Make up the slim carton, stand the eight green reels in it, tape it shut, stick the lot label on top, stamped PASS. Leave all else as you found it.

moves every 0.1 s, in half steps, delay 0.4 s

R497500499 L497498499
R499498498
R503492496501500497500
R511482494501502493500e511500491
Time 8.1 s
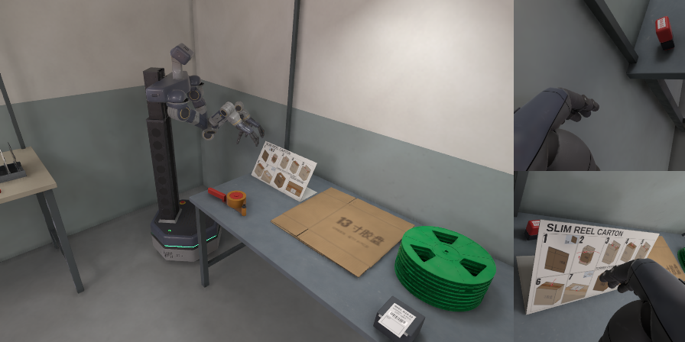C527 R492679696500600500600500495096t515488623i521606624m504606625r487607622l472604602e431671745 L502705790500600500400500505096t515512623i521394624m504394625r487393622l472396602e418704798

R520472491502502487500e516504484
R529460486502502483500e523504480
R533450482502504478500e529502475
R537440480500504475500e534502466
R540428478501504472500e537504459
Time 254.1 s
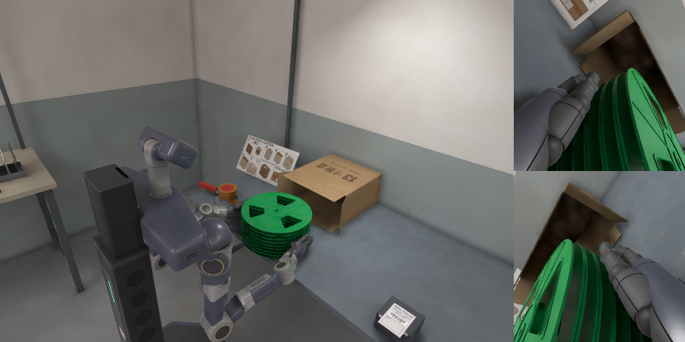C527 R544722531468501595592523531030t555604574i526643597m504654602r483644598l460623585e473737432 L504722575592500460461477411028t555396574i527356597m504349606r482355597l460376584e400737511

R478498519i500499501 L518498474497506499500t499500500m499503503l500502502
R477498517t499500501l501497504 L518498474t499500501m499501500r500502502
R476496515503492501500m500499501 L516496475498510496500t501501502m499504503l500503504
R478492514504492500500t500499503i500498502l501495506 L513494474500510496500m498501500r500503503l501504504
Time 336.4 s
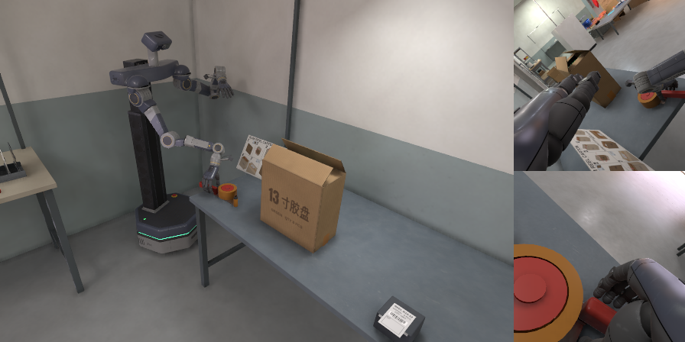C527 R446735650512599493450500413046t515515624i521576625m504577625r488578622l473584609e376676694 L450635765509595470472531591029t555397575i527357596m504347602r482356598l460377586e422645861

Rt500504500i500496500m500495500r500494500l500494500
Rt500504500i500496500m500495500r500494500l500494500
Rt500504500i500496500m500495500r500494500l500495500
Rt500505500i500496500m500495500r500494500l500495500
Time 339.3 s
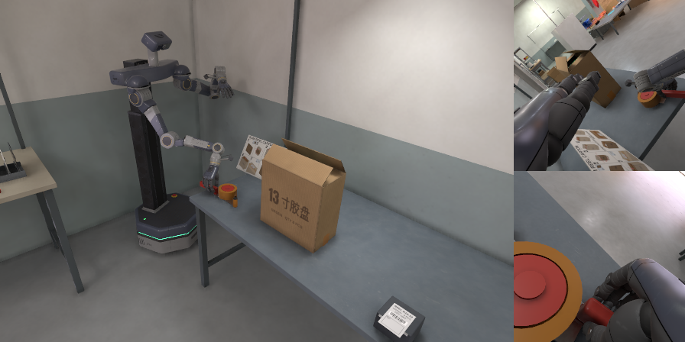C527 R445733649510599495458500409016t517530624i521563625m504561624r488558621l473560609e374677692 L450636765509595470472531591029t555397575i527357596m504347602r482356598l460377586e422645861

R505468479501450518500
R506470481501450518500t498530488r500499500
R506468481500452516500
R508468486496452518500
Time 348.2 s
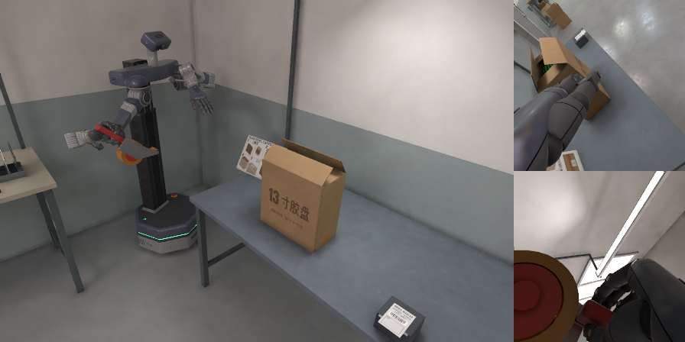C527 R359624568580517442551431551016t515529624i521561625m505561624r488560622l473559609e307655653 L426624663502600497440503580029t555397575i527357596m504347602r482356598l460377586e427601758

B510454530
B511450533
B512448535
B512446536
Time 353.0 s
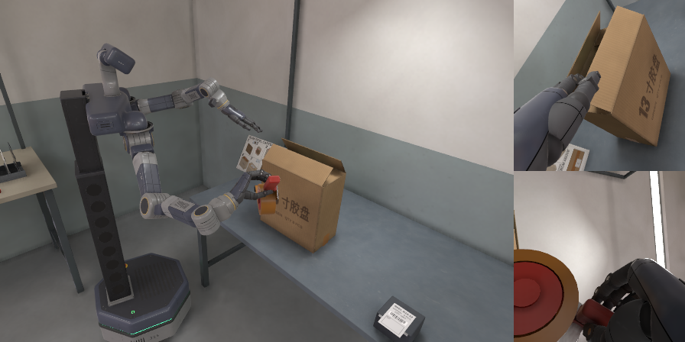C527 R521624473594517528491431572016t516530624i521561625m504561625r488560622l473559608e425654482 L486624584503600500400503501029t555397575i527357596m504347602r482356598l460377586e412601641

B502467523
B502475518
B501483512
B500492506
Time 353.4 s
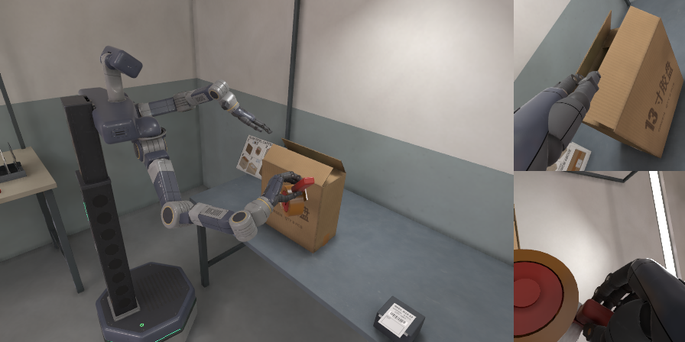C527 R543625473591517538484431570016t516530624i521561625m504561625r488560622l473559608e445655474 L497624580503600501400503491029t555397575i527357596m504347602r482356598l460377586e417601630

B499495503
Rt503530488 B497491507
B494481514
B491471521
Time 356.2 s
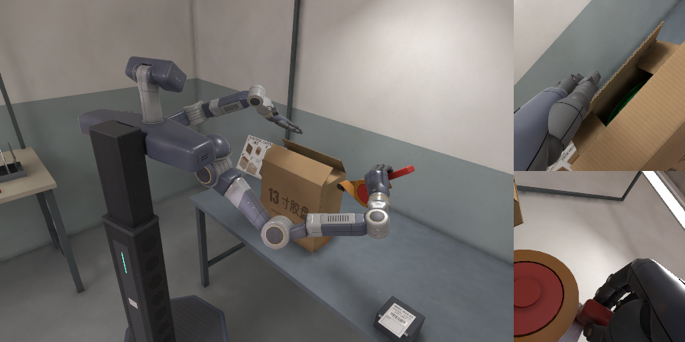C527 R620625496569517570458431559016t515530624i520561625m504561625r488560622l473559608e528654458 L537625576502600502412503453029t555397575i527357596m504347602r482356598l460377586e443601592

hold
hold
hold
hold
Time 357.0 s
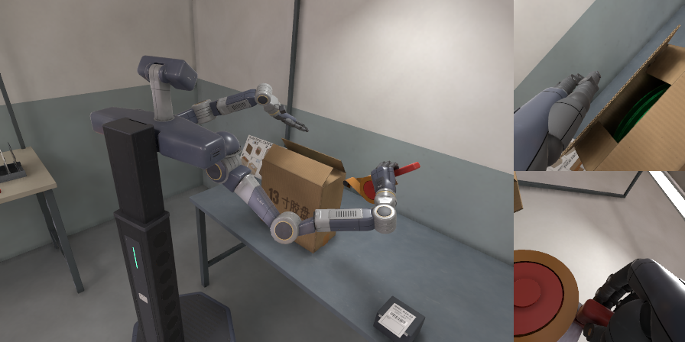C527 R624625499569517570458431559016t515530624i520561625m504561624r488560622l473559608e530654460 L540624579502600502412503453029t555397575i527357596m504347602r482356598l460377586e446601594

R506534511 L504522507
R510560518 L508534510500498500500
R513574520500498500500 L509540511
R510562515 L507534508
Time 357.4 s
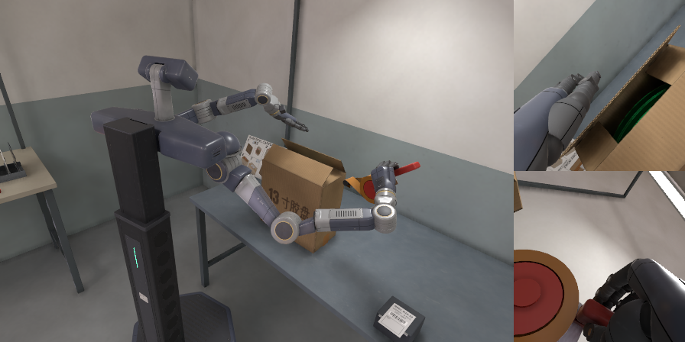C527 R623624498570517570458431559016t515530624i520561625m504561624r488560622l473559608e530655460 L539624578503600502412503453029t555397575i527357596m504347602r482356598l460377586e446601595

R503538510 L502524508
R497516504 L497510504
hold
hold
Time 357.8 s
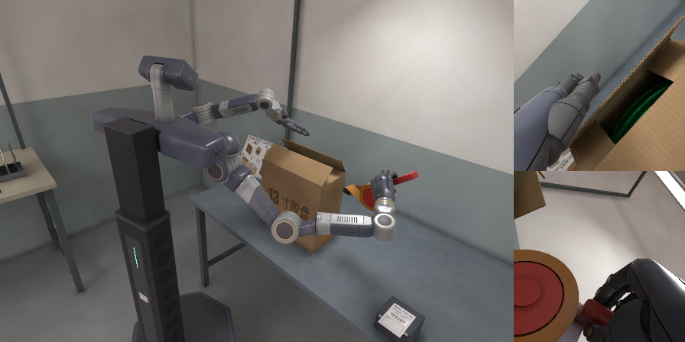C527 R626639502569517570457431558016t515530624i520561625m504561624r488560622l473559608e532657465 L542632581503600502412503452029t555397575i527357596m504347602r482356598l460377586e446605595

hold
hold
hold
L496498497e510528490
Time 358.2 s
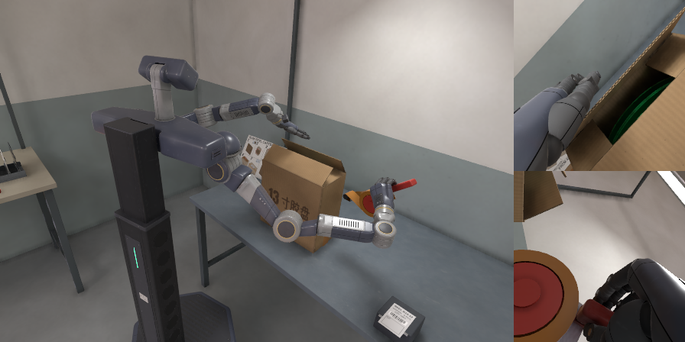C527 R627643503569517570457431558016t515530624i520561625m504561624r488560622l473559608e532657466 L542634582503600502412503452029t555397575i527357596m504347602r482356598l460377586e446606595

Le516546484
Le515544482
Le518542479
Re503496501 Le518544474
Le518540470
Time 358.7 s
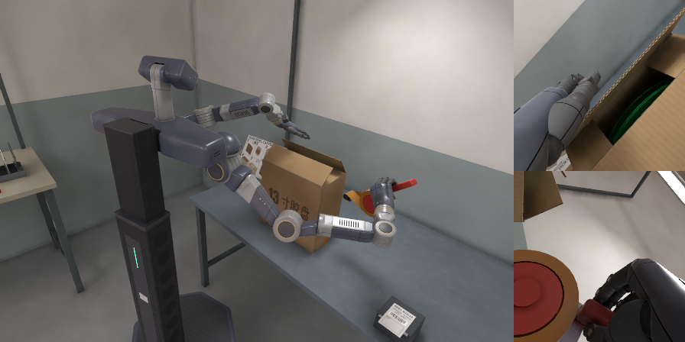C527 R627643503569517570457431558016t515530624i520561625m504561624r488560622l473559608e532657465 L542634581503600502412503452029t555397575i527357596m504347602r482356598l460377586e448611594

Le517536468
Le514534467
Le515530465
Le512522468
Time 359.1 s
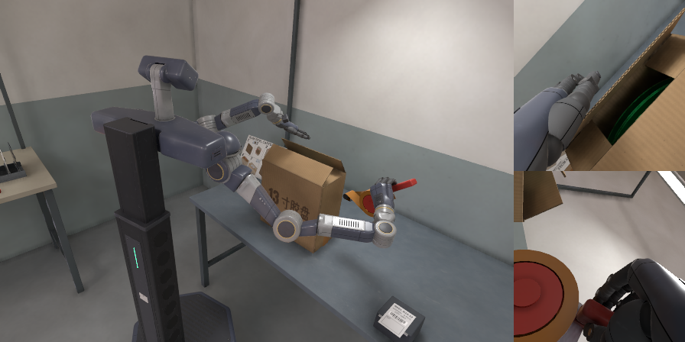C527 R627643503569517570457431559016t515530624i520561625m504561624r488560622l473559608e532657465 L542634582503600501412503452029t555397575i527357596m504347602r482356598l460377586e451621589

hold
hold
hold
L492506498
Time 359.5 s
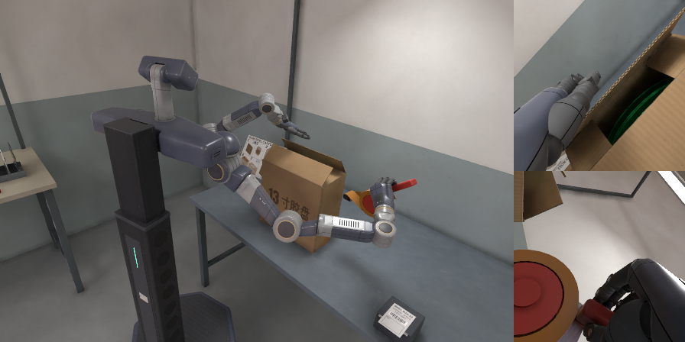C527 R627643503569517570457431559016t515530624i520561625m504561624r488560622l473559608e532657465 L542634582503600501412503452029t555397575i527357596m504347602r482356598l460377586e453626584

L489516492
Rt502530488i501487495r500497499l499500500 L482530487498498501500
L476538481
L475542480500500500500
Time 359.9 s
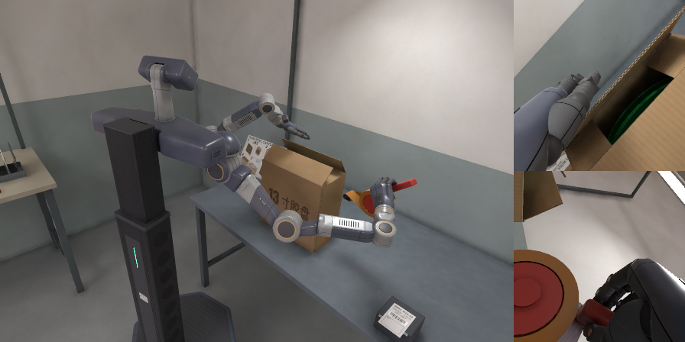C527 R627643503569517570457431559016t515530624i520561625m504561624r488560622l473559608e532657465 L542634581503600502412503452029t555397575i527357596m504347602r482356598l460377586e454628582

L477540479501500497500
L483540486505500493500i500501501
L494540497510500485500i500501502
L504540507512500480500i500501502
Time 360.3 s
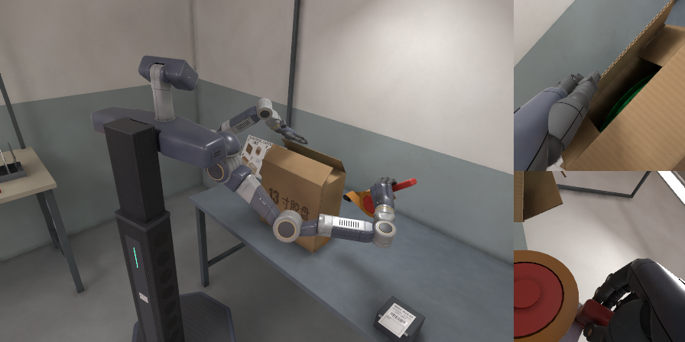C527 R627643503569517570457431558016t515530624i521561625m504561625r487561622l472560609e532657465 L539641578503600501413503451029t555397575i527357596m504347602r482356598l460377586e451637583

L511540512514500476500
L512540514515500473500i500503504l500502502
L511544512513500474500t501500500i500504505
L506550506511500483500l500501501
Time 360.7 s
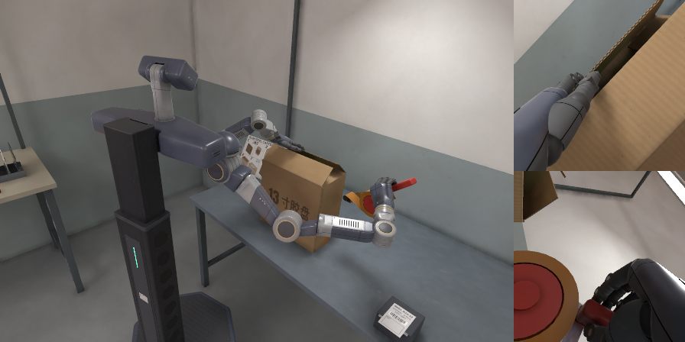C527 R627643503569517570457431558016t515530624i521561625m504561625r487561622l472560609e532657465 L537649577510599505413511452031t555397575i527354594m504347602r482356598l460377586e448645584

Rt504530488r501495499l501499500 L497554499508500489500t500500501l500500499
L492556493503502494500t502501502l500499498
L489556492504502498500
L493550495502500499500t502502503i499503503
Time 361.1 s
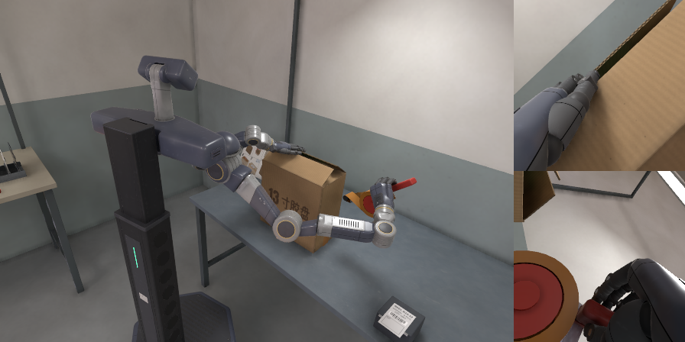C527 R627643503569517570457431558016t515530624i521561625m504561625r487561622l472560609e532657465 L541656580530594516418534454029t555395573i527356596m504347602r482355598l460378586e440656586

L494546497501500502500t503503503m500501501
L494538497t503503503m500501502l499501500
L495532498t501502503i500505506m500501502l499501501
Lt503503503l499500500
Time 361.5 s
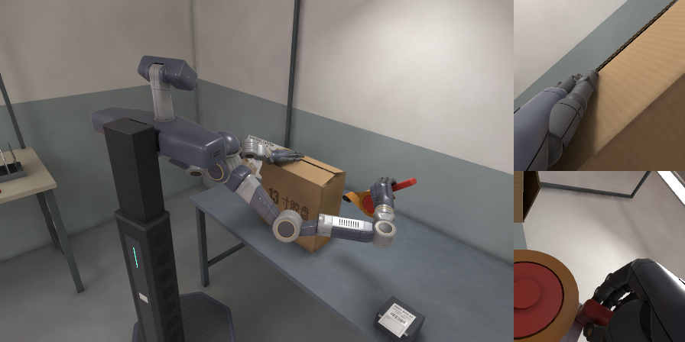C527 R627643503569517570457431558016t515530624i521561625m504561625r488560622l473560609e532657465 L541666579538590520421543456029t554395573i527355595m504346601r482355597l460376583e433665584

Li500506507m500503504r500503503
Lt504503502r500503504
Lm500504504r500504504l500502503
Li499506507m500504504r500504505
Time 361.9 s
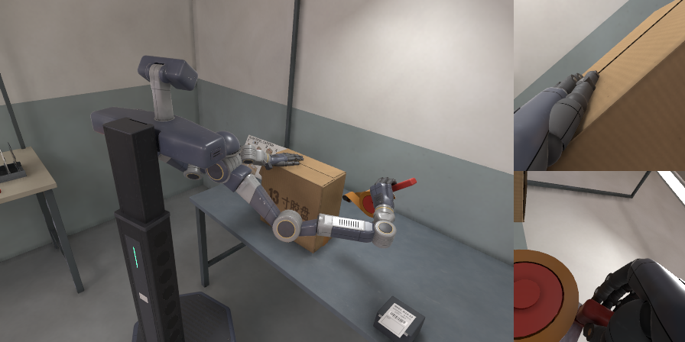C527 R627643503569517570457431558016t515530624i521561625m504561625r488560622l473560609e532657465 L541669579540589521422545456031t554395574i527355595m504344599r482353595l460376583e432667584

Lt505503502i499506507l501501502
Lm499504504
R495498503503498501500 L496526497499500507500i499505506r500504504
R490500508504498503500 Li499505505m500504505
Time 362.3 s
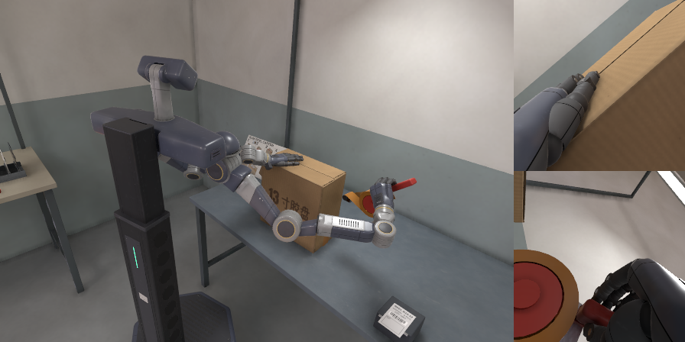C527 R627643503569517570457431558016t515530624i521561625m504561625r488560622l473560609e532657465 L541669579540589521422545456030t554396575i527356596m505345600r483354596l459377584e432667584

R484504513508496507500 L495526498t504502501i499504505m500504505r500504504
R477506517512494509500 Li499505505
R475504521514496513500 Lt504502501r500504505
R475502521515498515500e476532506 Lt505503501
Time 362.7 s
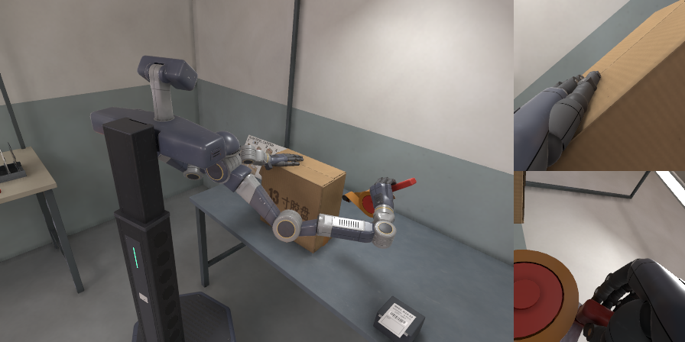C527 R626643504568517571457430557016t515530624i521561625m504561625r488560622l473560609e532658466 L541669579540589521422545456030t555396575i527356597m504346601r482355597l460377585e432667584

R478500519517498514500e478528505 Li499506505
R481498515517498514500 Lt503502501i499506506m500505505
R484496513513500511500 Lm500505506
R489496509508500507500t506531488i499490497r500493498l501497499 Li499507507
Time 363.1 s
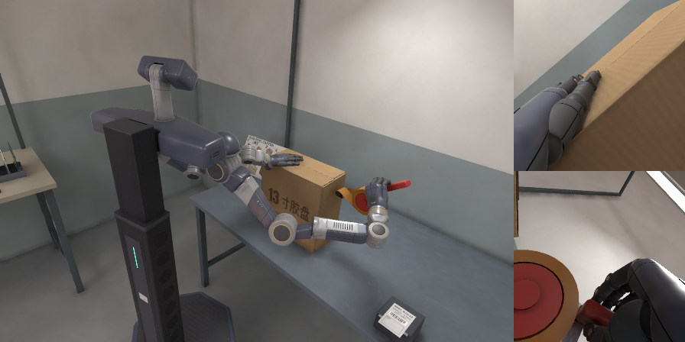C527 R622645508565516575462421549016t515530624i521561625m504561625r488560622l473560609e527664468 L541669579540589521422545456030t557397575i527356596m504346601r482354597l460377585e432667584

R491496505505498504500 Ll500501501
Rt509532487i499493497m500495498 Lt502502501r500505505
Ri499493497r501492497l500497499 Li499506506m500504504
R496496505501500502500
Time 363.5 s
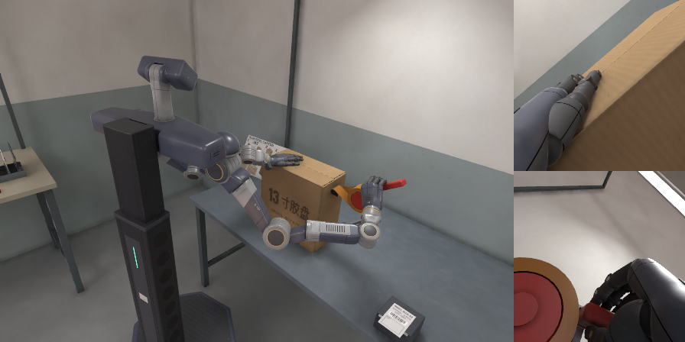C527 R619645510564514576468415542017t512528624i521558624m505560624r488562623l472562609e524668469 L541669579540589521422545456030t557397575i527357596m505346601r482355597l460377585e432667584

Rt510533487i499494498 Lt502501500l501501501
Rr500493497 Lt503501500m499505505
Rt511533487i500494498 Lt500500501i499506507
R495498503 Lt502501501
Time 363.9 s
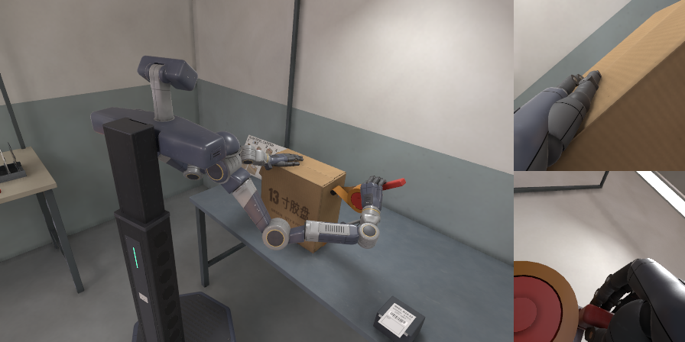C527 R619644510563514576469414541017t512527624i521558624m504560624r488561623l473562609e523669469 L541669579541589521422546457030t556397574i527357597m504346602r482355597l460377585e432667584

R494496506r501493498
R490490508t511533487 Lm501505506
R489482509t512533487 Li500506506
R492474507l499497499 Li501506506
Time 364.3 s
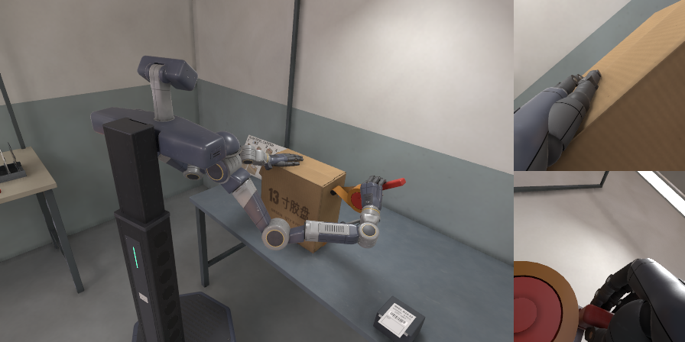C527 R619644511563514576469414541017t512527624i520558624m504560624r487561622l472562609e523669469 L541669579541589521422546457029t556396574i526357597m504346601r482355597l460377585e432667584

R494466506t513534487i499495499 Lt501501501
R495464503 Lr501504505l500501500
R495468503m500496499 Lt501501502m501505505
R495476503t514534486i500496498 Ll500501501
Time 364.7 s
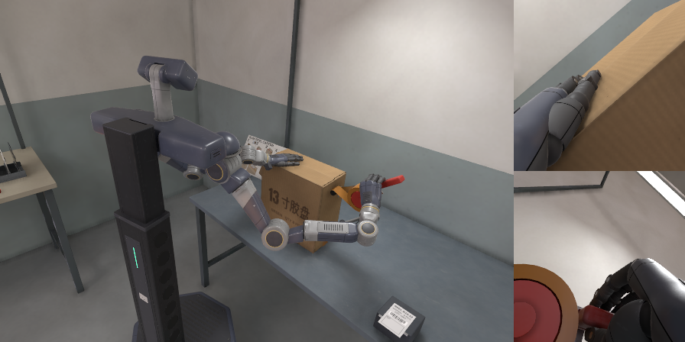C527 R618642511563514576469415542017t512527625i521557624m505560624r488562623l473563609e523669469 L541669579541589521422546457029t556396574i526357597m504346602r482355597l461377585e432667584

R494484506500500500500r500492497 Lt500501502l499499499
R490478510494500494500 Lt501501501r502504504
R484466516489500488500t515534486 Lt500501501l499499500
R478454521480500481500l498496500e506484483 Lt501501501l500500501
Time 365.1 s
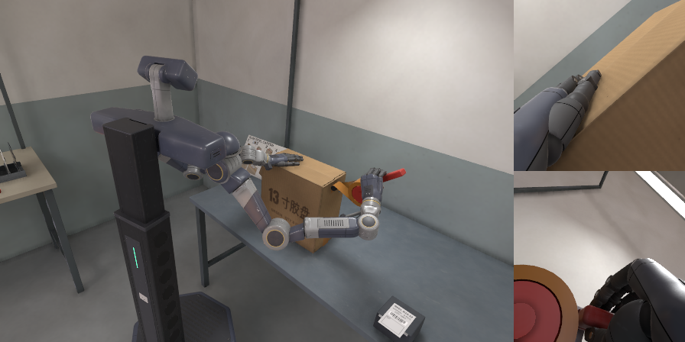C527 R618636511563514576468415542017t512527625i520557624m505560625r488562623l473563609e524668469 L541669578540589521422546456030t557396574i526357597m504347602r482355598l461378585e432667584

R473446526475500475500r500493497 Lt500501502i501505506
R468448529474500473500 Lm501505506
R464452534472498474500t514534486l498495499
R463458536472498474500 Lt500501501i501504505
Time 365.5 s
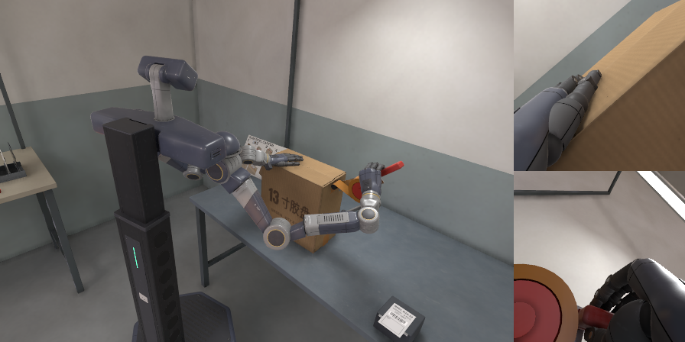C527 R616630514565515574460423550017t513527625i520558624m505560625r488562623l473563609e525666467 L541669579541589521422546456030t557396574i527357597m504346602r483355597l460376584e432667584

R461460537474500473500r500494498l498495499 Lm501505505
R458464539474500473500e505482484 Lt499501501i501505505l500499499
R458466539471500472500m500495498
R459472541471500472500 Lr500505505l500501500
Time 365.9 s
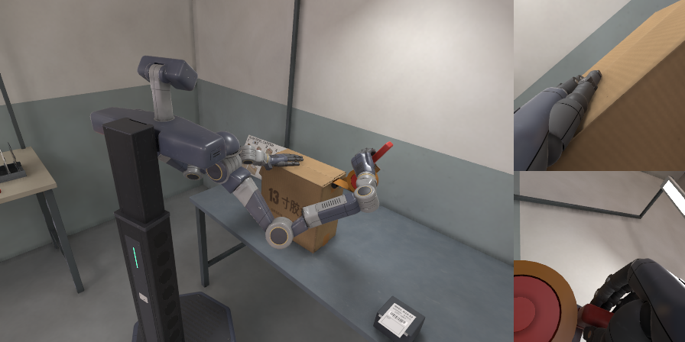C527 R609620520568517571446447565017t515527625i520558624m505560625r488561622l473561609e527662464 L541669578540589521423546456030t557396574i527356597m504346602r483355597l460377585e432667584

R455476543474500473500 Li500504504l500500499
R453480544474500473500 Li500505505m500505506l500501500
R453482544472500474500e509476488 Lt499500502
R453484547472500474500t509533486e511472487
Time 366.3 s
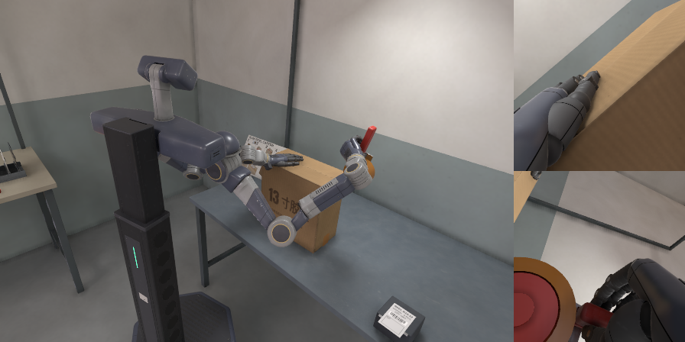C527 R601613529572517567437476574017t517527625i521559624m505560625r487561622l473561609e528658460 L541669579541589521422546456030t555396574i527357597m505346602r483355597l460376585e432667584

R452484545473500472500e513470491 Lt499500501i500505505m500505505r500505505l500500501
R453488547473500472500t508533487e515470494 Lt501501501
R453490547475500475500t507532487i500493498e517468498 Lt501501501
R455492543479500478500e516470500 Lm501506506r500505506
